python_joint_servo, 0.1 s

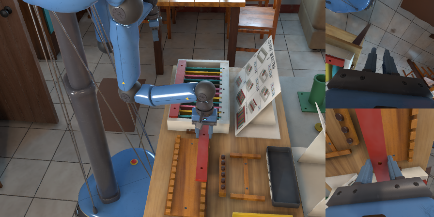R joints 43 -11 122 1 -111 -104, 284 -404 107, 1 1 -100, -87 48 0, 40. L joints 23 -9 127 0 -114 -37, 351 331 147, 6 3 -100, 24 97 4, 20. Torso joints 802. Base. Camera -171 -1277 1118, 24 71 -66, 93 -36 -6
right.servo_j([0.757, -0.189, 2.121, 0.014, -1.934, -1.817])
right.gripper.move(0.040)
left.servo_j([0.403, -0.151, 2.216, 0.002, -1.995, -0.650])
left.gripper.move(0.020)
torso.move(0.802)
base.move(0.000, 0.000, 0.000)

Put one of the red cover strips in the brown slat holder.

right.servo_j([0.940, -0.183, 2.115, 0.002, -1.935, -2.002])
right.gripper.move(0.000)
